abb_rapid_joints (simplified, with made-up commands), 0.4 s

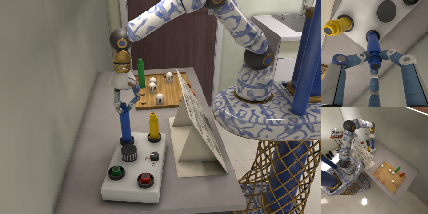R joints -22 36 -12 83 8 58 5, 586 128 1014, 6 1 -100, 100 6 6, 22, tips 0 -17 144, 16 10 146, -18 10 145. Torso joints 576. Base. Camera 494 1039 1552, -4 -86 -51, -100 6 -3
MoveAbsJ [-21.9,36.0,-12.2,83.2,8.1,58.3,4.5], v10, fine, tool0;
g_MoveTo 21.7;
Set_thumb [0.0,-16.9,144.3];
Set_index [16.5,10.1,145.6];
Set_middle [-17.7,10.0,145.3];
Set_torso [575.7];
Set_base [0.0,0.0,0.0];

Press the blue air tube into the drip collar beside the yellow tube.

MoveAbsJ [-21.9,36.1,-12.2,82.8,8.0,58.8,4.6], v10, fine, tool0;
g_MoveTo 21.4;
Set_thumb [0.0,-18.5,144.7];
Set_index [17.5,10.4,145.9];
Set_middle [-18.7,10.4,145.5];
Set_torso [576.6];
Set_base [0.0,-0.1,0.0];
